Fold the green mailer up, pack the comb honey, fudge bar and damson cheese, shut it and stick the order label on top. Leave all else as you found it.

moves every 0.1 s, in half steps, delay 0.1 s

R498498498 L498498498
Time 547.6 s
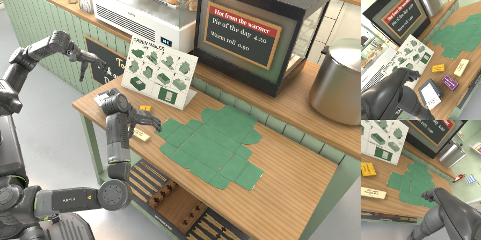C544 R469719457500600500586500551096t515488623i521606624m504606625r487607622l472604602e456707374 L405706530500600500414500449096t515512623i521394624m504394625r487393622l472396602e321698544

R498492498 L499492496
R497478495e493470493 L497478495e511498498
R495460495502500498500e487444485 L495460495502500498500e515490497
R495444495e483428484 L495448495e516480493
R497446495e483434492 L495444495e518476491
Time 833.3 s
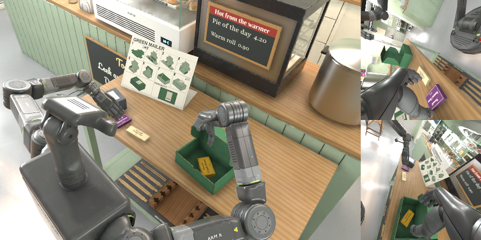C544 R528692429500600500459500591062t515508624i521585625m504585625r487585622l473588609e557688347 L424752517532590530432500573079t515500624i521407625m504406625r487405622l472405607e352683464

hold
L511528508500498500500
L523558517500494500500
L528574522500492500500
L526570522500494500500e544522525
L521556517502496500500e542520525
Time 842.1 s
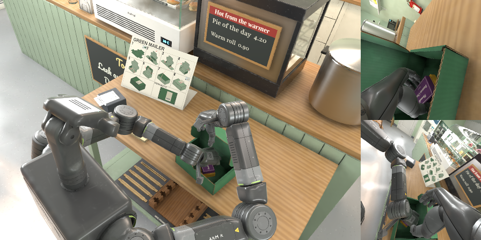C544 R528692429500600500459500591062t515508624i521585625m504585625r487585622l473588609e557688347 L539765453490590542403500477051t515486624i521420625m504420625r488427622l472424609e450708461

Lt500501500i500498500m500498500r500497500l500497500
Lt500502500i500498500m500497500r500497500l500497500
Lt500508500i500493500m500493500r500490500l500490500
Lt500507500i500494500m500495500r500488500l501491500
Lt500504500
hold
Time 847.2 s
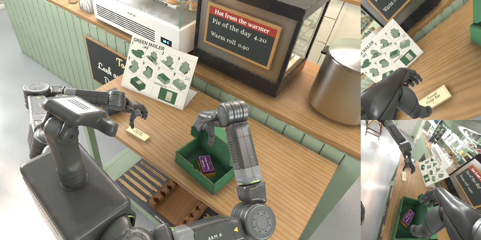C544 R528692429500600500459500591062t515508624i521585625m504585625r487585622l473588609e557688347 L458752502500600500442500418067t515494624i521412625m504413625r487412622l473411609e365692472

L495578495
L497562495
L499546496e510510502
L498522498
hold
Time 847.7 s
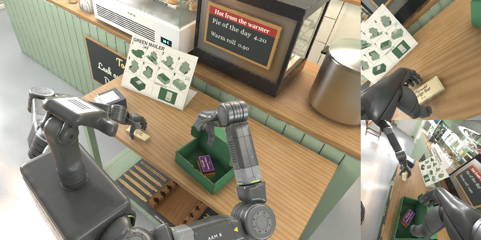C544 R528692429500600500459500591062t515508624i521585625m504585625r487585622l473588609e557688347 L456770502500600500444500417067t515494624i521412625m504413625r487412622l473411609e368697472

hold
L500498498
hold
Lt500494500i500505500m500505500r500505500l500503500
Ll500503500
Lt500495500i500505500m500505500r500505500l499501499
Lt500495500i500505500m500505500r500505500l499498499
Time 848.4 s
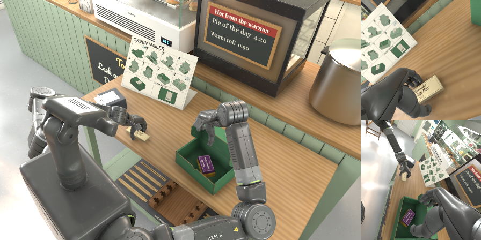C544 R528692429500600500459500591062t515508624i521585625m504585625r487585622l473588609e556688347 L457771502500600500444500417059t515490624i521416625m504416625r488416622l474416611e368697472

Li500505500m500505500r500505500l499497498
Lt500496500i500505500m500505500r500505500l499496498
Lt500496500i500505500m500505500r500505500l499492498
Lt500496500i500505500m500505500r500505500
Lt500496500i500505500m500505500r500505500
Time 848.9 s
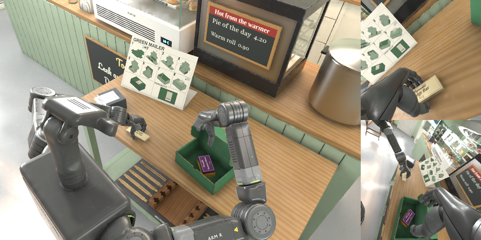C544 R528692429500600500459500591062t515508624i521585625m504585625r487585622l473588609e556688347 L457771502500600500444500417047t515485624i521423625m504423625r488423622l473416611e368697472

Lt500496500i500505500m500505500r500505500
Lt500496500i500505500m500505500r500506500
Lt500501500i500505500m500502500r500506500
Lt500495499i500502499r500501499
Lt500486498i500504499m500502499r500502499
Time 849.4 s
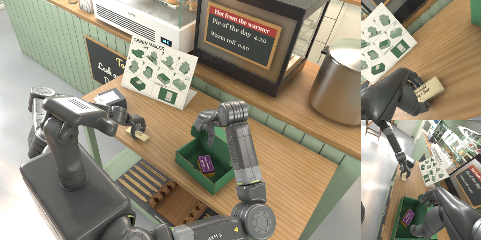C544 R528692429500600500459500591062t515508624i521585625m504585625r487585622l473588609e556688347 L457771502500600500444500417040t515484625i521429626m504429626r487430622l472410609e368697472

Lt501478495i500507498m500504498r500502499l500501500
Lt501478495i500509498r500502500
Li500511498m500506499
Lt500480496r500503499l500502500
hold
Lm500506498
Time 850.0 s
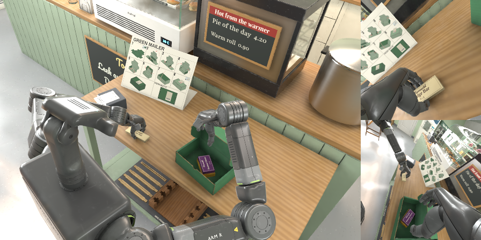C544 R528692429500600500459500591062t515508624i521585625m504585625r487585622l473588609e556688347 L457771502500600500444500417037t516481624i521429625m504429625r487429622l472412609e368697472

hold
R504498493502502500500 L500494498l500502500
R523498468506514501500 L501478496
R543498441512526500500 L503456495
R554498423514534501500 L506428491
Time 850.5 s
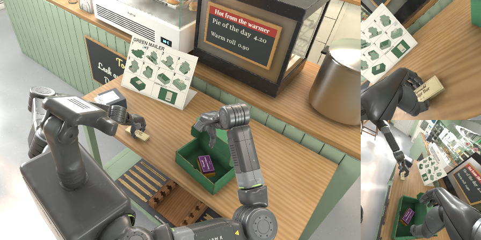C544 R531692426500600503465497594062t515508624i521585625m504585625r487585622l473588609e557688344 L457769502500600500444500417037t516481624i521429625m504429625r487430622l472415609e368697472

R555498421514534501500 L511414484500502500500l500502500
R556498424514534503500 L530422465500506500500
R556500426514534501500 L552444443500512500500
R556500428516534501500 L572466427500516500500
R556500426516534501500 L577478422500516502500t499480495r501502500l500501500
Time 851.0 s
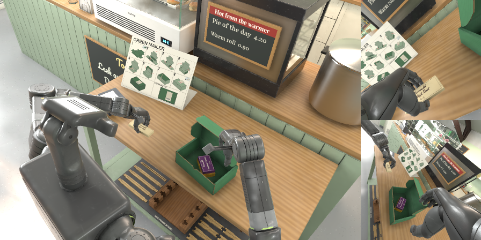C544 R545692408501599516495484599062t515508624i521585625m504585625r487585622l473588609e561694318 L464752494501600500439501420037t516481624i521429625m504429625r487430622l472417609e369694473

R554498425514532503500 L580482418500516500500e575518521
R549498428512530502500 L578482416500518500500
R532498453508520500500 L578482416500518500500t499480496r500504499l500502500
L576484418500518500500
L578484420500518500500
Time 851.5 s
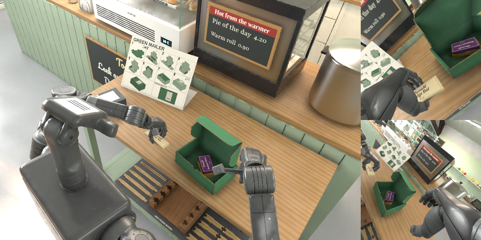C544 R557692393505597526518474595062t515508624i521585625m504585625r487585622l473588609e556694293 L485748473500600500428500430037t515481624i521429625m504429625r488429622l472419609e388699478

L577484422498516500500e598510502
Re500494498 L578482420498516500500l500502500e599506496
L576482418500518500500e600508488
L576484418500518500500e600506482
L576484418500518498500e599502477
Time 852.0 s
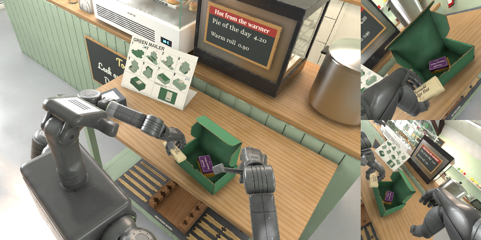C544 R557692393505597525518474595062t515508624i521585625m504585625r487585622l473588609e556693293 L505745453500600500418500442037t515481624i521429625m504429625r487429622l472421609e413702478

L576482419500516498500t500480495l500502500e595498473
L571482425500516498500e590498467
L543488450e556498477
L514494480
Lt501480496l500502500
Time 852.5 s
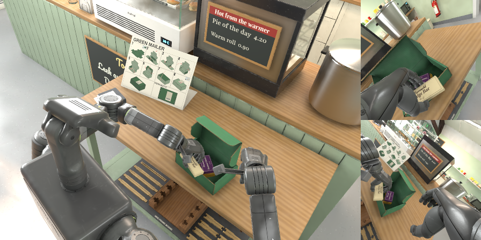C544 R558692393505597525518474595062t515508624i521585625m504585625r487585622l473588609e556694293 L522742436500600500412500452037t515481624i521429625m504429625r487429622l472423609e435702472

hold
hold
hold
Lt500480496r501503499l500502500
L496498501500502500500
